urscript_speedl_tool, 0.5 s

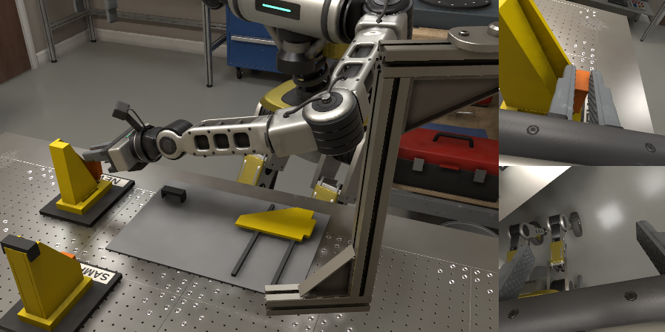R -332 303 1102, 0 100 0, -75 0 66, 110. L -314 524 876, -88 34 34, 36 0 93, 15. Base. Camera 1422, 0 53 84, 100 0 0

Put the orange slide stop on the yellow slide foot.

speedl(in_tool([0.000, 0.000, 0.000, 0.00, 0.00, 0.00]), a=5) # right
rq_move(0) # right
speedl(in_tool([-0.029, -0.001, 0.018, 0.00, 0.02, 0.01]), a=5) # left
rq_move(255) # left
set_base([0.000, 0.000, 0.000])
